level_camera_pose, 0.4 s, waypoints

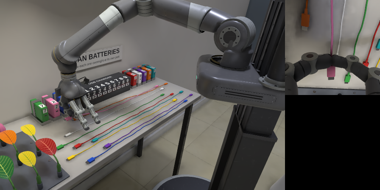R -260 540 802, 5 100 -4, 81 -6 -58, 0, tips 0 -13 158, 30 119 162, 0 7 161, -30 119 162. Base. Camera 608, 4 46 89, 100 -8 0
R435635450505600496581494442000t500500500i500500500m500500500r500500500 B500500500

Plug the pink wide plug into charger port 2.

R440630446505600496581493442000t500507496i500493504m500489493r500493504
